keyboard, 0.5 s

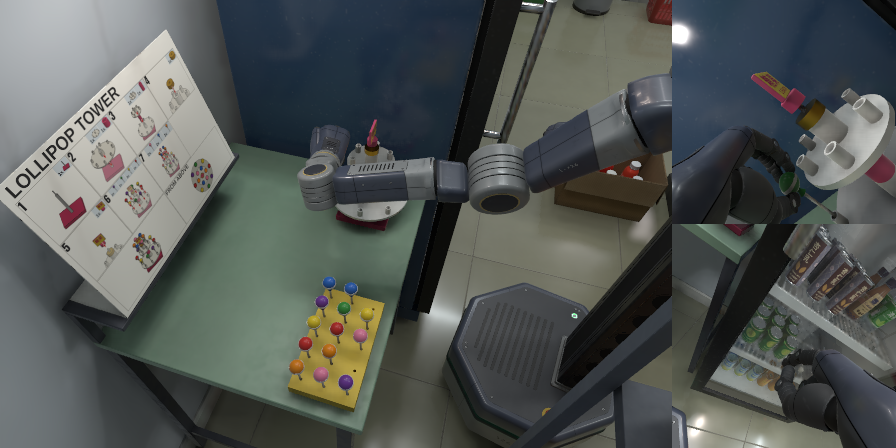R 539 842 878, 1 100 0, -87 1 49, 0, tips 33 78 95, 29 110 122, 6 40 64, -10 37 59, -22 38 55. L -13 710 777, -9 81 57, -27 53 -80, 17, tips 15 -30 124, 24 -64 125, 6 -61 125, -10 -43 56, -22 -42 51. Base. Camera 1652, -1 78 63, 100 1 0

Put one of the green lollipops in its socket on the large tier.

L> f11 s1 x15
